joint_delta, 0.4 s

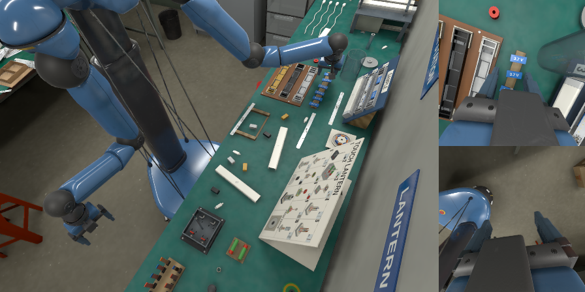R joints 72 -11 127 0 -113 -72, 167 -483 68, 1 -5 -100, 0 -100 5, 94. L joints 39 30 69 -19 -92 66, 473 624 58, -11 34 -93, 96 29 -1, 54. Torso joints 599. Base. Camera 727 -350 908, -41 37 -83, 78 61 -12

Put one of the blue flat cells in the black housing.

R499500500500500500500 L495514450490537521500 B500500500
